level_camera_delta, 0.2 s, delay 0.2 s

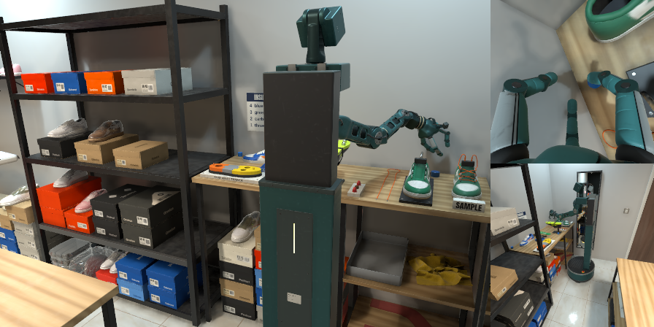R 872 430 1659, 57 82 2, -82 57 -3, 56, tips 0 -36 152, 32 18 152, -31 18 152. Base. Camera 559, -1 27 96, 100 3 0

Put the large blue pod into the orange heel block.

R500535500500500500501i501500500m499500500 B500500500
